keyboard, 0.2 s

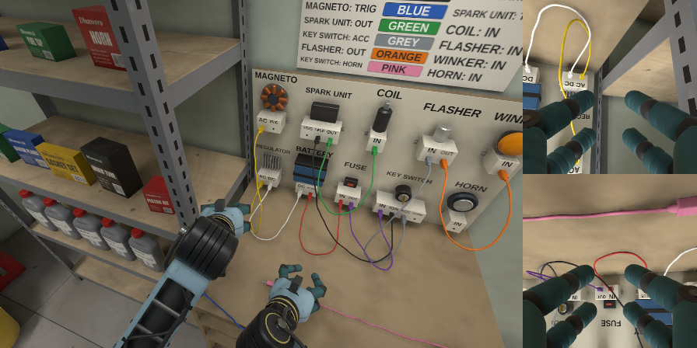R 96 559 272, 41 58 70, -86 -1 51, 24, tips 18 -20 131, 19 20 131, -19 19 131, -19 -20 131. L -76 442 369, 0 62 79, -100 0 -1, 23, tips 19 20 131, 19 -20 131, -19 -20 131, -19 19 131. Base. Head 0 41. Camera 1460, 0 66 75, 100 0 0

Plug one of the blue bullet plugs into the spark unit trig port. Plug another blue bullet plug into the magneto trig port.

R> d43 r2 s42 k1 e8 j1 L> a18 f31 s26 q13 x1
